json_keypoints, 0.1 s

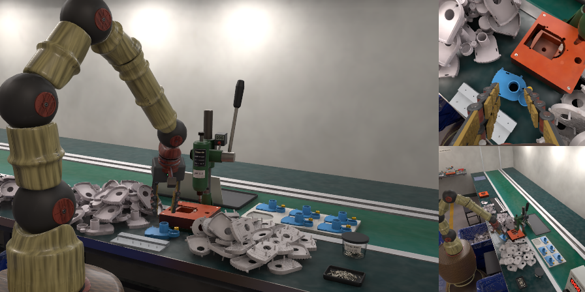R 539 18 102, 31 27 -91, 66 -75 0, 44. Base. Camera -725 -763 596, 89 42 -20, 43 -90 3
{"arm": {"points": [501.5, -14.6, 211.1, 517.8, 42.4, 102.0, 559.9, -5.9, 101.8]}, "base": [0.0, 0.0, 0.000]}

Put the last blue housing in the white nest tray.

{"arm": {"points": [503.5, -13.6, 206.7, 519.8, 43.5, 97.6, 561.9, -4.9, 97.4]}, "base": [-0.2, 0.1, 0.000]}
